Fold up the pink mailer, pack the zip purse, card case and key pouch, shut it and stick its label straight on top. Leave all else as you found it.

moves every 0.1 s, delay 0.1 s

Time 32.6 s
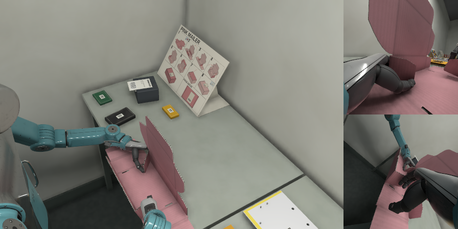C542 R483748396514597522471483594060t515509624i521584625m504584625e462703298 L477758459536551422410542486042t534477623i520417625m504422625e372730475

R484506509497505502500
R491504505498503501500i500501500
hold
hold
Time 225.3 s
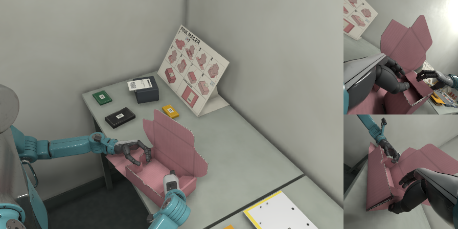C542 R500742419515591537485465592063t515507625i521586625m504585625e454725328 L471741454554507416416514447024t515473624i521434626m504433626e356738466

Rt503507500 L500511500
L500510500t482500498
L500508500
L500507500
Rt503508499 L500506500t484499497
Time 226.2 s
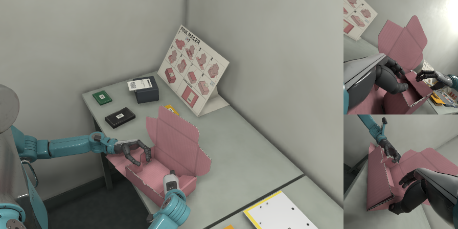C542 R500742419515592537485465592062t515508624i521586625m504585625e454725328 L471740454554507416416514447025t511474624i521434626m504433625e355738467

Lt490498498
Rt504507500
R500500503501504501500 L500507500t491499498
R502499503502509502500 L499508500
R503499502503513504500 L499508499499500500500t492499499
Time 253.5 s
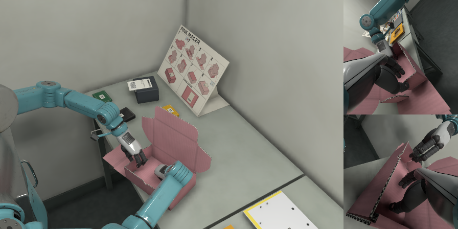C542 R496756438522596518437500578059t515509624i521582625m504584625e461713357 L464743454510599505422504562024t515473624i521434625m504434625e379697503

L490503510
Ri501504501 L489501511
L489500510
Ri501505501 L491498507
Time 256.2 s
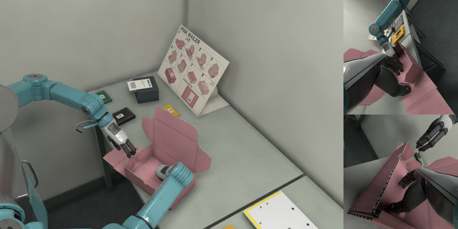C542 R496756437521596519437499577060t515509624i521584625m504584625e461713357 L452736462519597512423508563050t515485624i522420625m504421626e364693510

L464516510510500485500
L461518506510499485500
L459521502510498486500
L462522501510498487500
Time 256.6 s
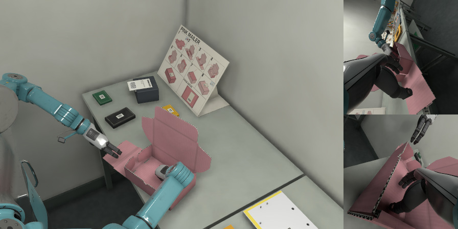C542 R496756437521596519437499578060t515509624i521584625m504584625e461713357 L437742467541588526425516564060t515491624i522415625m504416626e341694511

L466523501510498488500
L475530502511498488500
L485539503511498489500e482523483
L494542506511499490500
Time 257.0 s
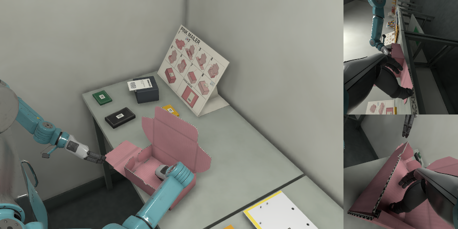C542 R496756437521596519437499578060t515509624i521584625m504584625e461713357 L423750467554576537426521564060t515491624i522415625m504416626e324696506

L500538509510500492500
L507525514507500495500
L514508519503500497500
L515490517500503498500
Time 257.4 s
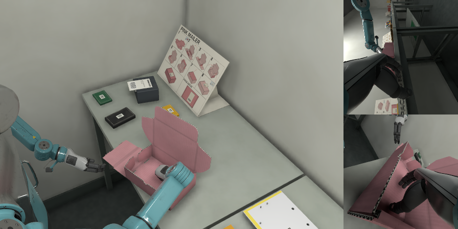C542 R496756437521596519437499578060t515509624i521584625m504584625e461714357 L422766471563561548428521566060t515491624i522415625m504416626e321707499

Ri502511501 L512475510498505497500
Ri502510501 L510467505495506496500
L511466500491507496500
Ri503505500 L513469498487507496500
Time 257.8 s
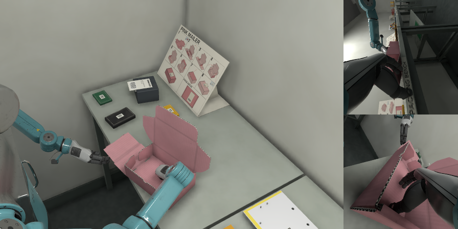C542 R497756438522596519437499578062t515509624i520588626m504584625e461714357 L427757475568559542434527570060t515491624i522415625m505417625e321702502

Ri504503500 L515473497484507497500m499498500
Rt500503500i503505500m500499500 L516477495483506500500
Rt501509500i502498500m500497500 L517479494483505503500
Rt501514499i502494500m500495499 L518480494483505504500
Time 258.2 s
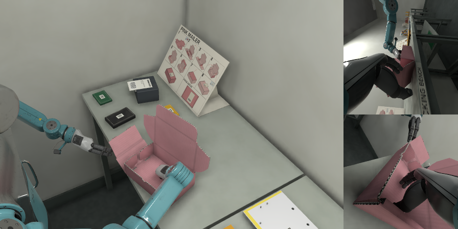C542 R497756438522596519438499578063t515509624i519591626m504584625e461714357 L432746472573564522442543569060t515491624i522415625m505416625e321698504

Rt501513499i502491500 L518481494483505506500
Rt502509500m500498500 L517483493485503507500m498498500
Rt501500500m500501500 L517486494487501507500
Rt501495501i503494501m500503501 L515489493488499508500
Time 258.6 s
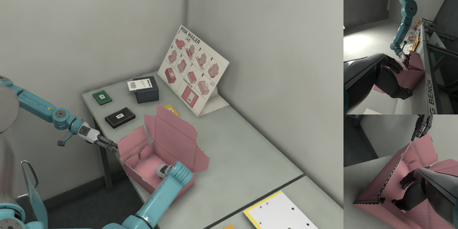C542 R496756438522596519437499578050t514520624i518591625m504580625e461714357 L439738468568573501442554561060t515491624i522415625m504416625e330692509

Rt501494500i503495500m500503500 L514491492491496509500
Rt501493500i503496500 L514493493493494509500m500499500
Rt501493501 L513495494495494509500m501499500
Rt501493501i503497501m500501500 L511497495495495508500m501500500
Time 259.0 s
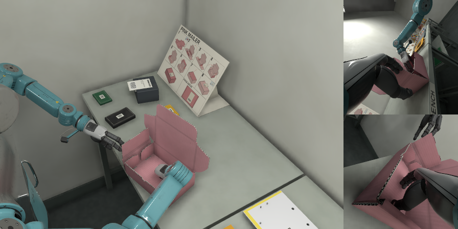C542 R496756439522596519437499578052t514519623i518590625m504583625e461714357 L444734465559580493433554551061t515491624i522416625m503415625e341684514

Ri503498501 L508498497497496505500
Rt501493501 Li499499500m501501500
hold
hold
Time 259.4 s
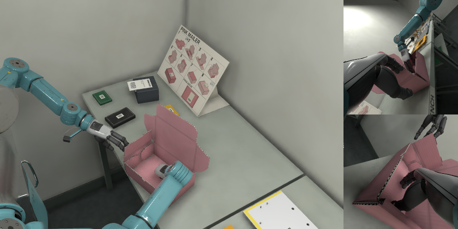C542 R496756438523596519437500578055t514516624i518590625m504583625e461714357 L447733463553584493426550544061t515491624i521416625m504415625e347680515

Rm500501500
hold
L501500499
hold
Li501499500
Rt502495500
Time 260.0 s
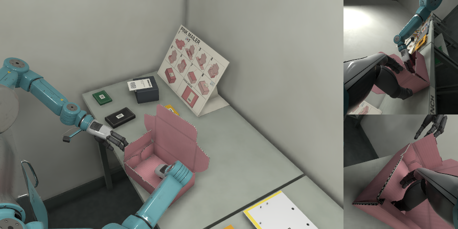C542 R496756438523596518437500578057t514515624i518590625m504584625e461714357 L447733463553584493426551544060t515491624i521416625m504415625e347680515

Li501498500
L502501500500500501500t500502500i501496500m500498500
R501514496 L502501499499497503500t500508500i500489500m500492500
R501515496 L503501498499493504500t500509500i500486500m500490500
R501516496 L504500497499489506500i500487499m500493500
R501518496 L505501497498486508500i500491499
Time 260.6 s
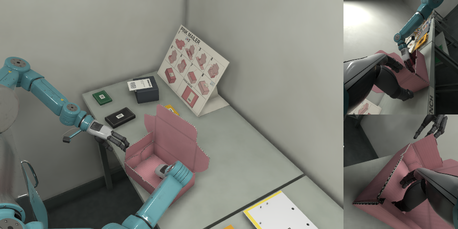C542 R496756438523596519437499578058t514514624i518590625m504584625e461714357 L447733462551586495422548540074t515497624i521407626m504409625e349679515

L506502496497485507500
L507503496495484504500i500497499
L508503496493484502500i500499499
L508504495492484501500i500500499
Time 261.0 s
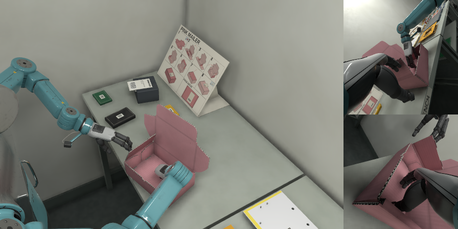C542 R496756438523596519437499578059t514513624i518590625m504584625e461714357 L448733461543590501412542520082t515500624i521401625m504406625e356680515

L508505494491484501500i500501500
L509505495492485500500
L509505495493485499500i501501501
L509506495493484499500i501501500
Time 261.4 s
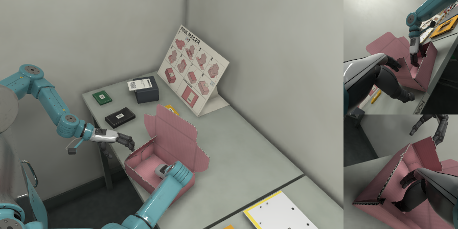C542 R496756438523596519437499578059t514513624i518590625m504584625e461714357 L450734458542591499409542497081t515500624i520403625m504406625e362687512

L510508494496484497500i501501500
L511509494499484494500i501501500
L512510494501484493500e524526481
L512510494501484493500e524524479
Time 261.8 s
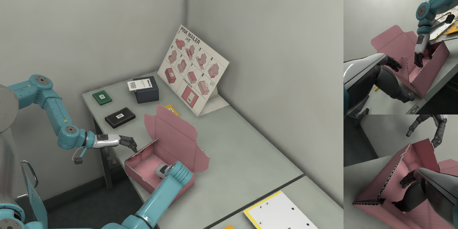C542 R496756438523596519437499578059t514513624i518590625m504584625e461714357 L454736456547588504416546470080t515500624i521405625m504406625e370696507

L512510494501485494500
L514510496501487496500i501501500
L518509499500492502500i501501501
L522508501498497508500
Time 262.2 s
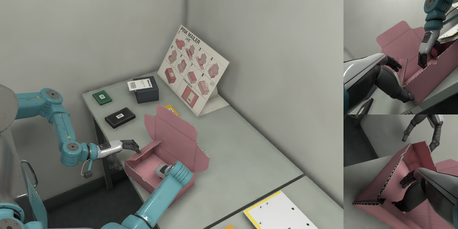C542 R496756438523596519437499578059t514513624i518590625m504584625e461713357 L459739454553583516430554454080t515500624i521405625m504406625e379706498

L523507500497500511500
L522508497498501513500i501501500
L516510496498501515500i501501500
L510512498498502517500e516491495
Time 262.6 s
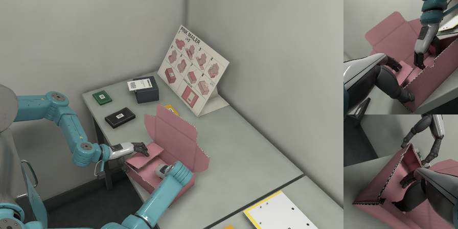C542 R496756438523596519437499578059t514513624i518590625m504584625e461713357 L465742453543589515425544451081t515502624i521405626m504406625e387705494

L504512500498505515500t501498501i499500500e509490501
L499510501500509512500t501498501m500501500
L495508502501513508500
L492507501502516506500
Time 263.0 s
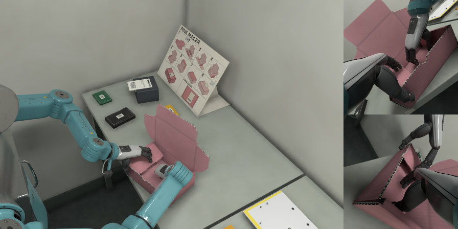C542 R496756438523596519437499578059t514513624i518590625m504584625e461714357 L467746452522597513414525456081t515501624i521406626m504404625e391701493

L491506502502517506500
L491506502502517506500t500501500m500504501
L491506502501516505500m500505501
L492505502501516505500t500499500i500501500e489487512
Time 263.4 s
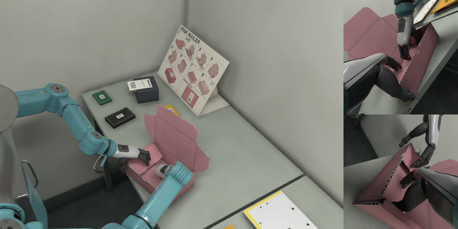C542 R496756438523596519437499578059t514514624i518590625m504584625e461714357 L463748452517598512404519480081t515500625i521406626m504402625e386698499

L496505505502517505500t500498500i500501500m500502500e492485511
L499505507503517504500t500494500i500503500m500502500e492486510
L502505508503517503500
L503505508503517503500
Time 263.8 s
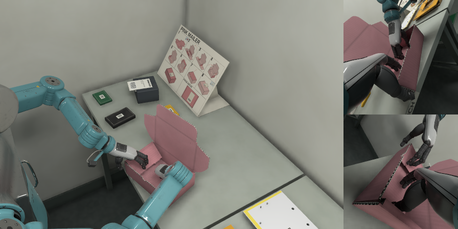C542 R496756438523596519437499578059t514514624i518590625m504584625e461714357 L460749453514598512401514505078t515498625i521407626m504403625e382692504

L503505508503517503500
L503504509502517503500
L504504508502516503500t500496500i500504500m500505500
L505504508502514503500
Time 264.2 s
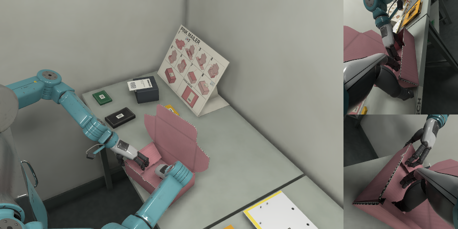C542 R496756438523596519437499578059t514514624i518590625m504584625e461713357 L461751456514598513405510531074t515495625i521409626m505404625e380687506

L505504507502511503500t500496500i500504500m500504500
L505503506501510502500t500496500i500504500m500504500
L506503506501509502500t500496500i500505500m500504500
L506503506501509502500t500496500m500504500e508485499
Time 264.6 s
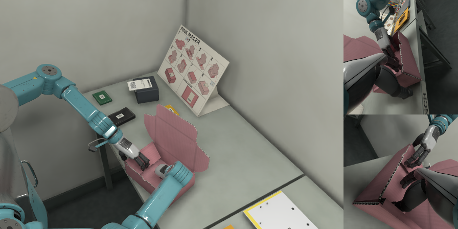C542 R496756438523596519437499578059t514514624i518590625m504584625e461713357 L462751459514598513412506546066t516491625i521412626m505408625e381682507

L505503505501509502500t500496500i499505500m500504500
L506503505501509502500t500496500i499505500m500504500
L506504506501509503500t500496500i499506500m500504500
L506503506501509502500t500496500i500506500m500504500
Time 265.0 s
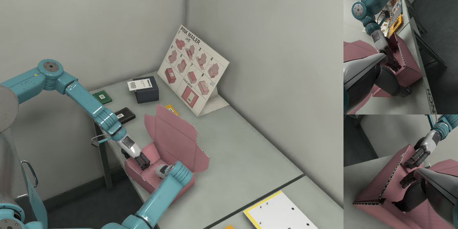C542 R496756438523596519437499578059t514514624i518590625m504584625e461713357 L464752461513598513420503560057t516486625i521415626m505414625e385676506

L505502505501507501500t500496499i500506500m500504500
L503502503501505501500t500496499i500506500m500504500
L503502502t500496499i499507499m499504499
L502502502500501501500m499503500
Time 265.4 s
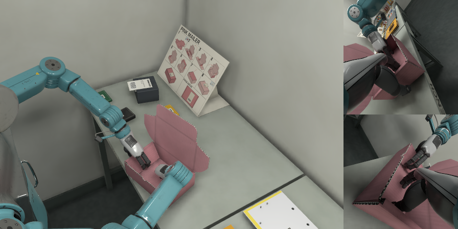C542 R496756438523596519437499578059t514514624i518590625m504584625e461713357 L466752462513598512427501568048t516481624i522419626m505418625e387673505

Lt500497500i499507499m500503500
Li500506500
Lt500497500i500506500m500502500
Lt500497500i500506500m500503500
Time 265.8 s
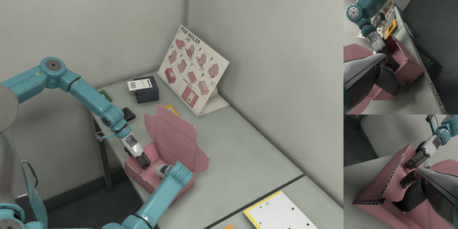C542 R496756438523596519437499578059t514514624i518590625m504584625e461713357 L466753462513598512428501569042t516478624i521422625m504422625e388673505

hold
Lt499505501i500502500m500502500
Lt499505501i500502500
Lt500503500i500501500
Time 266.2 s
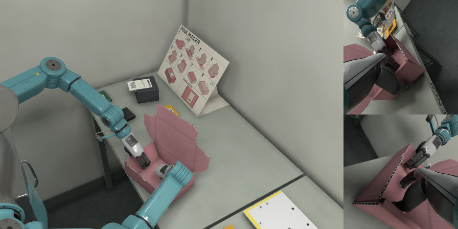C542 R496756438523596519437499578059t514514624i518590625m504584625e461713357 L466753462512598512428501569036t516476624i521424626m504424625e388673505

Lt500498500i500502500
L501502501t500493499i500505499m500502500
L500502501t500493499
Lt500494499i500506499
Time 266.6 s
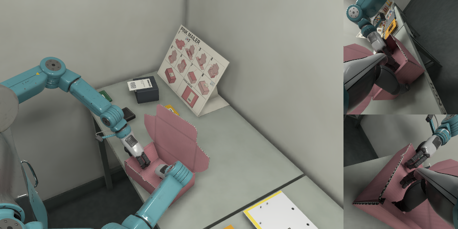C542 R496756438523596519437499578059t514514624i518590625m504584625e461713357 L466753462513598512428501569036t515476624i521425625m504425625e388673505

L500503501m500502499
L500503501t500498500
Lt500498500i500505500m500502500
L500502501
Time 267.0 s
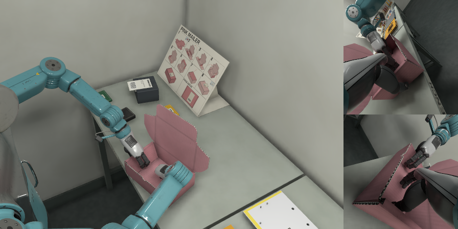C542 R496756438523596519437499578059t514514624i518590625m504584625e461713357 L466753462513598513427500569030t515472623i521427625m504427624e387674505

L500502501t500498499i500505499m500502500
L500503501t500496499i500506499m500503500
L500503501t500495499i500506499
Li500506499m500503499
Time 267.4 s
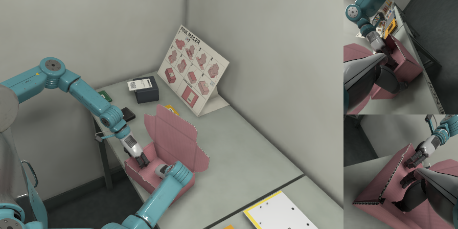C542 R496756438523596519437499578059t514514624i518590625m504584625e461713357 L465753463513598513427501569025t515469623i521429625m504429625e387674505

L500503501t501495499i500507499m500503499
Lt501494498i500508498m500504499
L499503501t501493498i500509498
Lt501492498m500504499
L499504501t501491498i500510498m500504499
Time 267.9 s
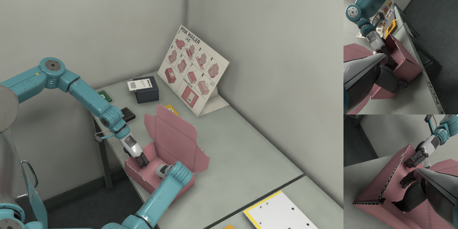C542 R496756438523596519437499578059t514514624i518590625m504584625e461713357 L465753463513598512427501569023t515468623i521430625m504430625e387674505

L499504501t501490498m500505499
Lt502489497i499511498
Lt502488496i499512497
L499504501i500513497m500506499
Lt502487495
Lt502486495i500514496m501507498
hold
Lt502484495i499515496
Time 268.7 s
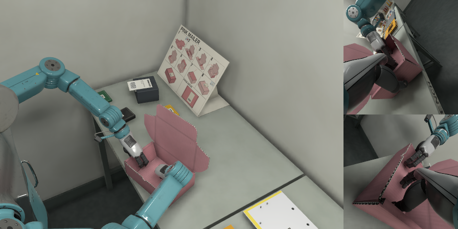C542 R496756438523596519437499578059t514514624i518590625m504584625e461713357 L465753463513598512427501569021t515466623i521431625m504430625e386674506

Lt503483494i499516496m500507498
hold
Lt503481493i500517495m500508497
hold
